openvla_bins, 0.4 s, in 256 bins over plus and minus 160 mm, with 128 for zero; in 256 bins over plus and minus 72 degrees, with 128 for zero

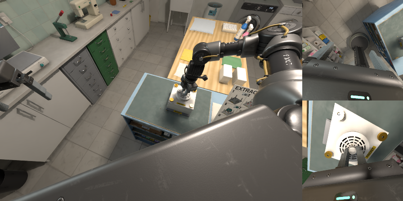R 227 -56 735, 0 53 85, 29 81 -50, 22. L -386 2 333, 0 53 85, 94 -29 18, 110. Base. Head -20 58. Camera 736, 0 -53 -85

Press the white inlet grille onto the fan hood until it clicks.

128 128 128 128 128 128 121 128 128 128 128 128 128 255 128 128 128 128 128
